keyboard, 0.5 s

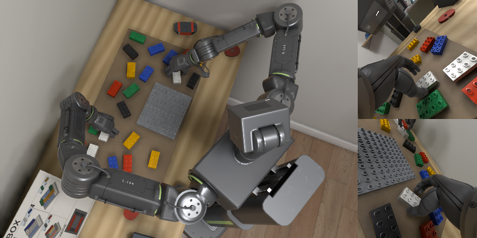R 119 1310 564, 0 100 0, -100 0 -10, 44, tips 13 11 105, 20 67 106, 5 67 105, -8 33 55, -18 33 50. L -148 1298 316, 0 100 0, -94 0 34, 44, tips 13 -11 105, 20 -68 106, 5 -67 105, -8 -34 56, -18 -33 50. Base. Camera 1346, 9 96 27, 100 -10 0

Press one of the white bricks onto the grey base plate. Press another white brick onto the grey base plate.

R> a1 f3 x16 thumb 0 6 0 index 0 -10 0 middle 0 -8 0 L> d1 f12 s1 x9 thumb 0 -5 0 index 0 2 0 middle 0 4 0
